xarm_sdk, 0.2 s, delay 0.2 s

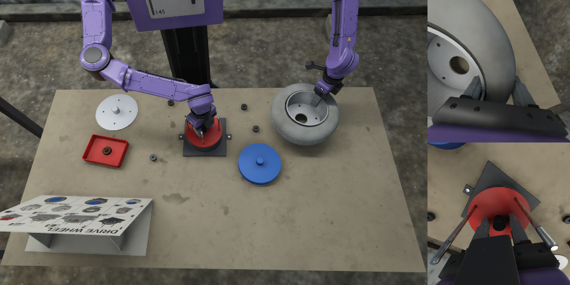R 497 50 77, -1 0 -100, 61 -79 0, 46. L 425 510 85, 0 0 -100, -61 79 0, 56. Base. Camera 967 68 957, -42 1 -91, 10 99 -3
right.set_servo_cartesian([496.8, 49.9, 76.6, -179.8, 0.3, 37.8])
right.set_gripper_position(413)
left.set_servo_cartesian([425.2, 509.7, 85.5, -179.8, -0.1, -142.5])
left.set_gripper_position(508)
base.move(0.0, 0.0, 0.0)

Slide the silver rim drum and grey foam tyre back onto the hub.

right.set_servo_cartesian([496.1, 48.5, 147.2, -179.8, 0.1, 37.8])
left.set_servo_cartesian([425.8, 505.2, 93.2, -177.7, 0.0, -142.5])
left.set_gripper_position(146)
base.move(-0.1, 0.0, 0.0)
